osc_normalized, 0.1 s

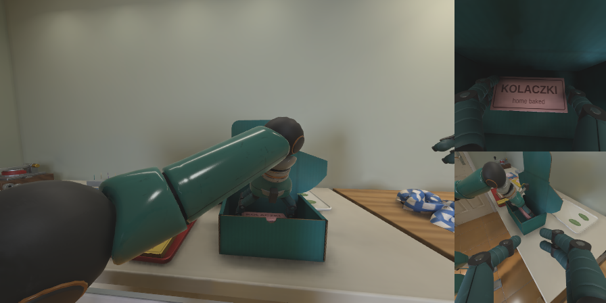R 457 -322 233, 43 74 -52, 86 -50 0, 30, tips 0 -24 146, 12 23 147, -12 23 147. L 596 -53 51, 49 4 -87, 0 -100 -5, 109, tips 0 64 146, 12 -58 149, -12 -66 147. Base. Camera 200 9 255, 99 9 -9, 9 -100 0

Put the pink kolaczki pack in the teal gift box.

[0.000, 0.000, 0.000, 0.000, 0.000, 0.000, 0.52, 0.000, 0.000, 0.000, 0.000, 0.000, 0.000, 0.000, 0.000, 0.000, 0.006, 0.001, -0.059, 0.000, 0.000, 0.000, -0.49, 0.000, 0.000, 0.000, 0.000, 0.000, 0.000, 0.000, 0.000, 0.000, 0.000, 0.000, 0.000]
